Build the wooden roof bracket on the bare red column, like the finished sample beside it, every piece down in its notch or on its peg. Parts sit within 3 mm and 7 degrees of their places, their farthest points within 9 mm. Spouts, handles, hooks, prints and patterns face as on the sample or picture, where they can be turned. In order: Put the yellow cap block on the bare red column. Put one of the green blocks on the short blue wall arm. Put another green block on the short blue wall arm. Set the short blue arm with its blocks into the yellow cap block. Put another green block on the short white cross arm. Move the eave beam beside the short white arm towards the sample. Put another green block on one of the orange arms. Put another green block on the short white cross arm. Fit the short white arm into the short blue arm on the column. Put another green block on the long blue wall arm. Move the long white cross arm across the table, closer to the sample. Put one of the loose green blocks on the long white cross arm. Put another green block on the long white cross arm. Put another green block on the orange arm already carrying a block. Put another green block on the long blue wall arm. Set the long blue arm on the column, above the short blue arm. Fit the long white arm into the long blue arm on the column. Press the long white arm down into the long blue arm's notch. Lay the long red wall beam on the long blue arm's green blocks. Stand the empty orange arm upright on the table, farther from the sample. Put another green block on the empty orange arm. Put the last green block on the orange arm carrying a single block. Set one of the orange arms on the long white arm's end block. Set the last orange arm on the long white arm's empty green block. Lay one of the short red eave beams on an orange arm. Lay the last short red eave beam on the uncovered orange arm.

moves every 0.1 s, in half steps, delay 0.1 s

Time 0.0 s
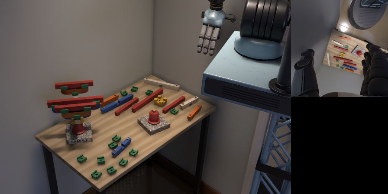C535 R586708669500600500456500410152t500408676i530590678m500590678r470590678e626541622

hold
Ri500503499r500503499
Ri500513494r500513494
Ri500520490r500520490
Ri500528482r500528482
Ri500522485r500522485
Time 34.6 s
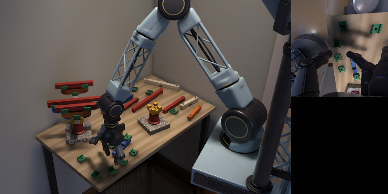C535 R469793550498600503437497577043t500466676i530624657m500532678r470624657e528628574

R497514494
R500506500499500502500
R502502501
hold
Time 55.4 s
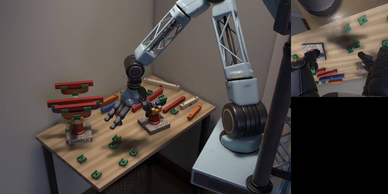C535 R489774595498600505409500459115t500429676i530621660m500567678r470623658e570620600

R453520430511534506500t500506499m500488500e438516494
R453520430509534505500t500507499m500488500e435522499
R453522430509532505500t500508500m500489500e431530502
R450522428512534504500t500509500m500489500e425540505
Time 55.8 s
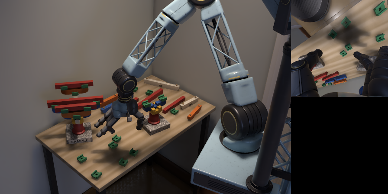C535 R479778580497599512401499483094t500435676i530621660m500553678r470623658e556625599

R447524425512536502500t500509500m500488500e416552510
R445524424512538502500t500509500m500488500e410564511
R449524425512536502500t500509500m500488500e409572510
R452524429511536501500t500509500m500490500e408566494
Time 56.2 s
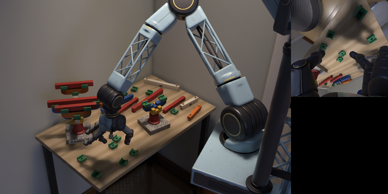C535 R468783564501598522401499511071t500445676i530621660m500539678r470623658e537638601

R451526429512536499500t500510500m500495500e405552466
R450526428512538499500t500511500m500496500e404544442
R451526431513538498500t500512500e409544436
R454528437513536498500t500512500e417546438
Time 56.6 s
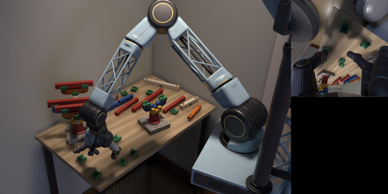C535 R458789549510595528408498538053t500456676i530621660m500533678r470623658e516649591

R464532449510528498500t500502500m500495499r500501499e432544448
R478530466504516500500t500507499i500501499m500486497r500498501
R489524483502506501500t500502500i500504496m500501500r500501499
R496516495500502500500t500501500i500504496m500502501
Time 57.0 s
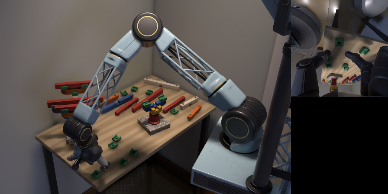C535 R453795541515594531414497551038t500463675i530620661m500524676r470620661e506657583

Rt500502501m500508502
R502502501t500502500i500503497r500505496
hold
Ri500503497m500501500r500502498
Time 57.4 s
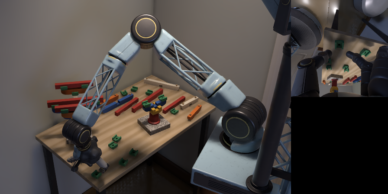C535 R452796541515594531414497551044t500465676i530619662m500532678r470624658e505657583

Ri500503497r500501499
Ri500506494
hold
Ri500507494
hold
R500506500i500503497
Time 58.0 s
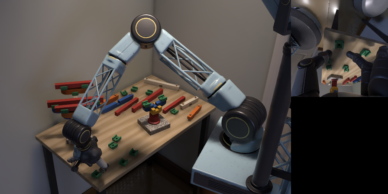C535 R452796541515594531414497551044t500465676i530622660m500532678r470625657e505657583

R500520500i500503497
R501534498i500503497
R501542498i500503497e483528502
R500540500i500505496e484528505
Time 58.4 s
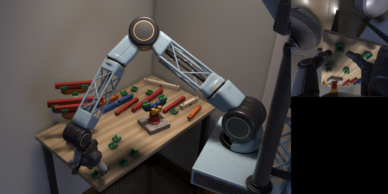C535 R452803541515594531414497551044t500465676i530621660m500532678r470625657e502661583

R500530500499500502500e489520503
R500518500
R500508500
hold
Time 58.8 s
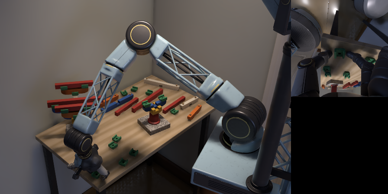C535 R452807541515594530414497551043t500465675i530623658m500532678r470625657e501664583

hold
R500500500t500502501i500501499m500496500
R500498500t500506501m500493500
R500496500t500509500m500490500
Rt500512500m500495500
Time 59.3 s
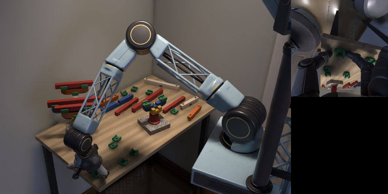C535 R452807541515594530414497551037t500468676i530623659m500528678r470625657e501664583

Rt500506500m500494500
R500498500t500503498m500492497r500499501
R502486501t500510496i500499501m500478492r500495504
R504468505t500518493i500494505m500469486r500493506
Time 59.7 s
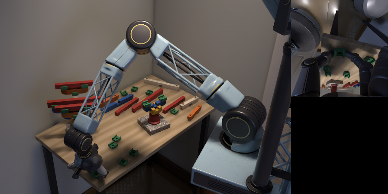C535 R452806541515594530414497551029t500472676i530623659m500525678r470624657e501663583

R515442519t500520492i500491507m500469486r500493506e535458514
R530426536t500521492i500491507m500469486r500492506e554442526
R550424560500502500500t500522492i500492506m500468486r500492506e573430537
R564432577501504498500t500522492i500492505r500492506e587428541
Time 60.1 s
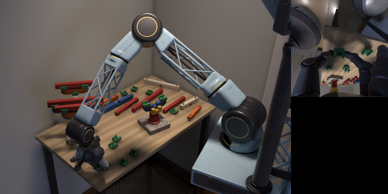C535 R457793546514594530414496551026t500473676i530614666m500523677r470615665e513651588

R571440587501506498500i500493505r500492505e593434542
R573446588499506497500i500494503r500492505e597436540
R576452592499506497500i500495503r500494504e598440533
R576456592501506498500i500498501r500493504e600444528
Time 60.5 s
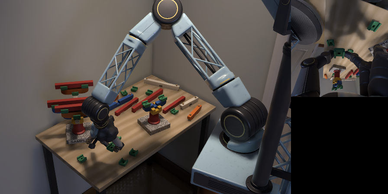C535 R472781565515594530416497554026t500473676i530605672m500523678r470606671e534637596

R576458592501506498500i500496502r500495503e602446520
R578458593501506498500r500498501e603448514
R578462593501506498500r500498501e602452509
R578464593501506498500i500496502e600456503
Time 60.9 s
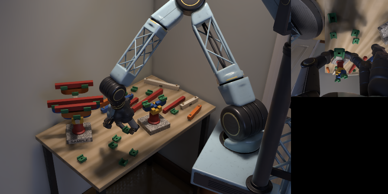C535 R488772585516594529418496557026t500473676i530601674m500523678r470601674e556625599

R578466593498506499500e598460495
R578466596500506500500e596462490
R578468596501506498500e589466486
R579470594501506498500e584472483
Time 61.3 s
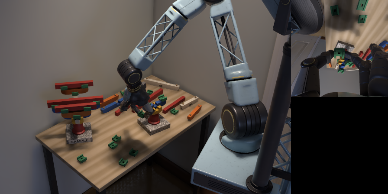C535 R505764605518594528421497561026t500473676i530598675m500523678r470600675e577617598

R579472594501506498500i500498500r500499500e577476482
R580472597501506498500e573478482
R577476597501506498500i500498501r500498500e565484484
R578478596500506500500i500498501r500497501e561488487
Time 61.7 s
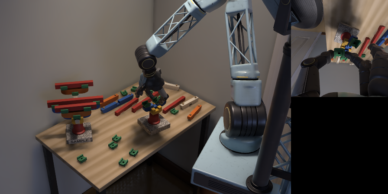C535 R522758626520594527423497564026t500473676i530596675m500523678r470598675e593613594

R581480595500506500500e557492490
R580482597503506499500e552498496
R579488598503506499500e548504503
R580492597501506498500e547508509
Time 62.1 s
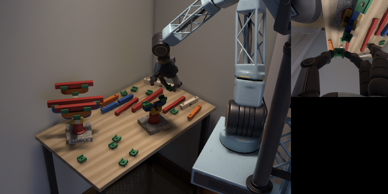C535 R539754647521594526426497567026t500473676i530594676m500523678r470596676e605612593

R582496598501506498500e543514516
R580502597503506499500e542518522
R580512597503506499500e542524531
R578522596500506500500e538532540
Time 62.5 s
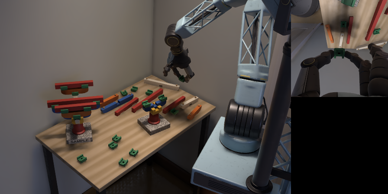C535 R557754668522594526429497571026t500473676i530594676m500523678r470596676e615616598

R576540592500506500500e535540550
R568556586503506499500e531548557
R556580570e523556564
R544598553503502499500e514562568
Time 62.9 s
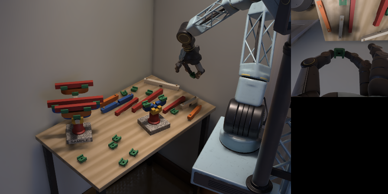C535 R573764687523594524433498574026t500473676i530594676m500523678r470596676e623627611

R526608532e501562566
R511606517e492560562
R500588504e488548548
R498562499e489534533
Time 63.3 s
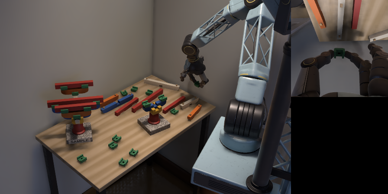C535 R578786694524594524433498574026t500473676i530594676m500523678r470596676e623640624

R497536496
R498520499
R498508499
hold
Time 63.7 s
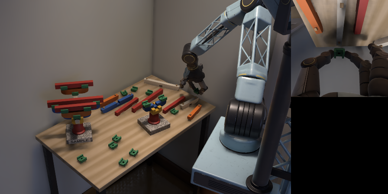C535 R578793694524594525433497574026t500473676i530594676m500523678r470596676e621642626

R498500499
hold
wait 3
R492504494
R487510486
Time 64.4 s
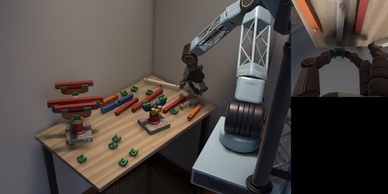C535 R578794693524594525433497574026t500473676i530594676m500523678r470596676e621643626

R487514486
R491512491501502498500
R496510495
R496508498500500500500
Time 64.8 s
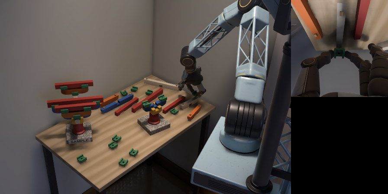C535 R575796691524594525433497575026t500473676i530594676m500523678r470596676e618643628

R500510500
R502512501
R500514500
R498514499e503512508
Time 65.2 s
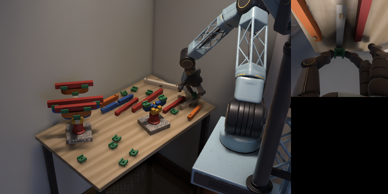C535 R576798691524594525433497575026t500473676i530594676m500523677r470596676e618645629

R496514498
R496510498
R497508496
R498504499
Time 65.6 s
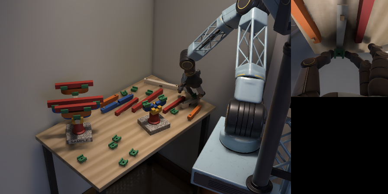C535 R575800691524594525433497574026t500473676i530594676m500523677r470596676e618646630

R500500500
R500494500
hold
hold
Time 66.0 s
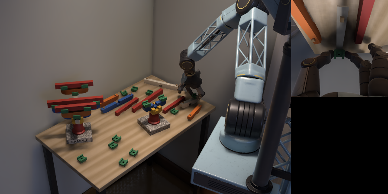C535 R575800691524594525433497574026t500473676i530594676m500523678r470596676e618646629

hold
hold
hold
R496504498
R495510497
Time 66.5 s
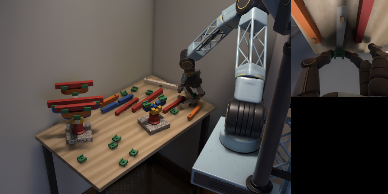C535 R575800691524594525433497574026t500473676i530594676m500523678r470596676e618646630

R493512496
R494514494
R493514496
R495512497
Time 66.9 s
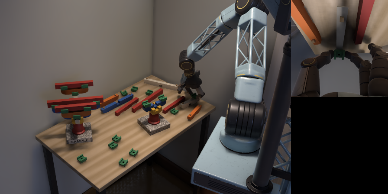C535 R575801690524594525434497575026t500473675i530594676m500523677r470596676e617646630

R496506498
R496500498
R498500499
R498500499
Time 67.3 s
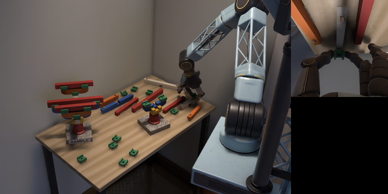C535 R574800690524594525433497574026t500473675i530594676m500523678r470596676e617646630

hold
hold
hold
hold
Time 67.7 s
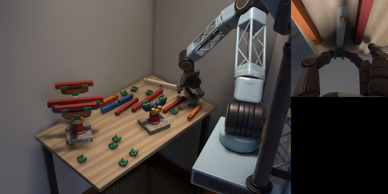C535 R574800690524594525433497574026t500473675i530594676m500523678r470596676e617646630

Re478488495
Re455478490
Re450476487
Re452480488
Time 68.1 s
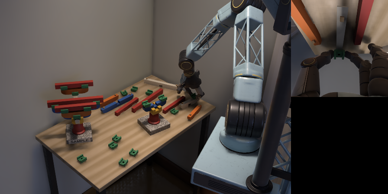C535 R574800690524594525433497574026t500473675i530594676m500523678r470596676e610642628

Re454482489
Re454484489
Re455486487
Re455486487
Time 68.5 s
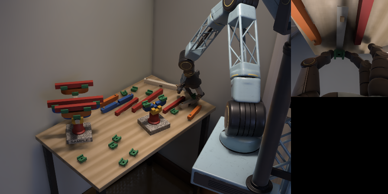C535 R574800690524594525433497574026t500473675i530594676m500523678r470596676e600639625

Re456488488
Re458490489
Re458490489
R500498500e463492489
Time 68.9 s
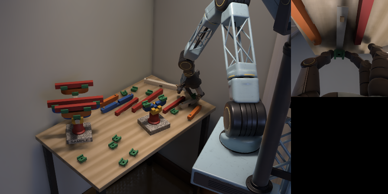C535 R574800690524594525433497574026t500473675i530594676m500523678r470596676e591636623

Re479496493
hold
hold
hold
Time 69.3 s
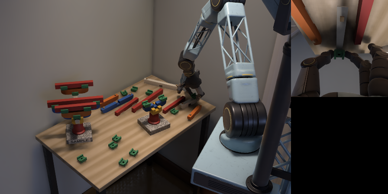C535 R574800690524594525433497574026t500473675i530594676m500523678r470596676e588636622

R499500502t500519493m500470487r500499501
R498498504t500509497m500486495r500499500
Rt500499500m500500501r500500499
Rm500501500r500501500
Rt500499500
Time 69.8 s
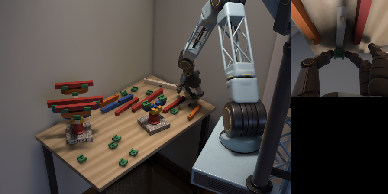C535 R574800691524594525433497574030t500472676i530594676m500525679r470595676e588636622

R501498498m500500499
R499484497t500498500m500501500r500499500
R495470497499500502500t500495500i500506497m500505500r500504497
R481462492492496511500t500494500i500516491m500506500r500515491
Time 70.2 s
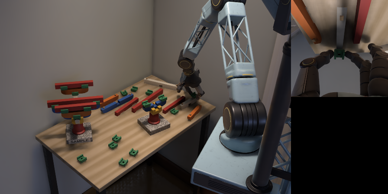C535 R573797690524594525433497574034t500470676i530595676m500527678r470596676e589634620

R461464484484490521500t500496500i500520489r500519489
R432474471478486529500t500499500i500520488m500502500r500519488
R403488456476484533500i500514490r500514490e585516515
R395500451479488527500i500510492r500510492e556526523
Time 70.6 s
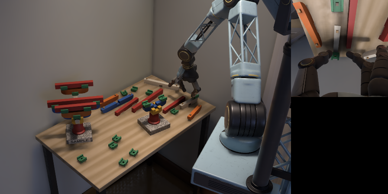C535 R559791684504599513427494568042t500466676i530618663m500531678r470618663e605633620

R401510452483492520500e523528526
R420518462489494512500i500504496r500504497e498524521
R450520476e486516518
R475516487i500501499
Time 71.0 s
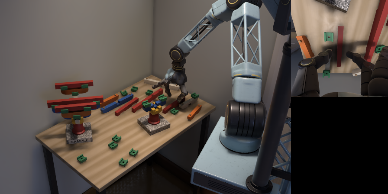C535 R543794676495600505425493566041t500466676i530622660m500531678r470625657e605637624

R489512494i500505496
Ri500505496
Ri500502498
hold
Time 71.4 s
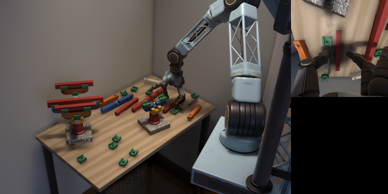C535 R541796675495600505425493566041t500466676i530625657m500531678r470625657e604638625

Ri500500499
Ri500503497
hold
hold
R506514506t500503500i500503497m500496500
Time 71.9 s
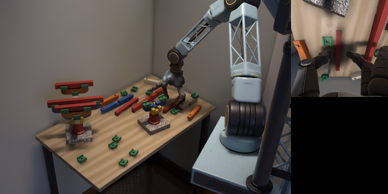C535 R541796675495600505425493566041t500466676i530622659m500531678r470625657e604638625

R512526511t500505500m500495500
R511536513m500495500
R507538508t500501500m500499500
R504534502t500504499i500502498m500493498r500498502
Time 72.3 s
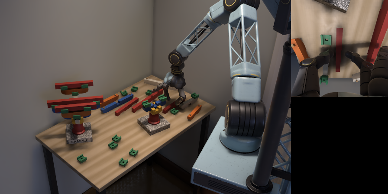C535 R543802677495600505425493566033t500470676i530621660m500526678r470625657e603643629

R503522499t500501500i500504496m500499500r500500499
R501510498t500502499i500504496m500497499r500499500
Rt500505499i500502498m500493498r500498502
Rt500501501i500505496m500501501r500505496
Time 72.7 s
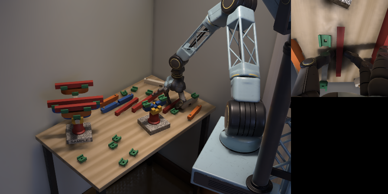C535 R544806677495600505425493566028t500472675i530620661m500523677r470621661e602644630

Rt500500501m500503501r500505496
R500500500t500499501m500502502
R500502500t500503500m500496500
Rt500507500m500492500
